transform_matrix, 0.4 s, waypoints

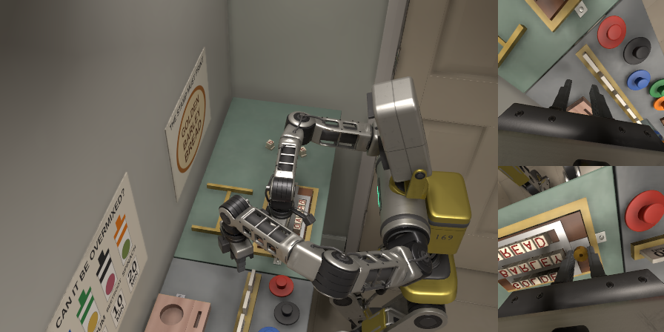R 379 71 55, 0 0 -100, 19 98 0, 25. L 485 212 124, 0 0 -100, -50 87 0, 35. Base. Camera 345 1084 1382, 8 -70 -71, -99 -10 -2
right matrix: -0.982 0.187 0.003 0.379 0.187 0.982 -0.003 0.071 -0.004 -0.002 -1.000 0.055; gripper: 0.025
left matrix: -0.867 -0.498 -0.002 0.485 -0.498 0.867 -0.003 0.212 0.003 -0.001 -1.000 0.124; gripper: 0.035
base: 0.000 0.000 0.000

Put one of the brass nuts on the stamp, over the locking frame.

right matrix: -0.982 0.187 0.000 0.379 0.187 0.982 -0.003 0.071 0.000 -0.003 -1.000 0.047; gripper: 0.000
left matrix: -0.867 -0.498 -0.002 0.485 -0.497 0.867 -0.003 0.212 0.003 -0.001 -1.000 0.124
base: 0.000 0.000 -0.001
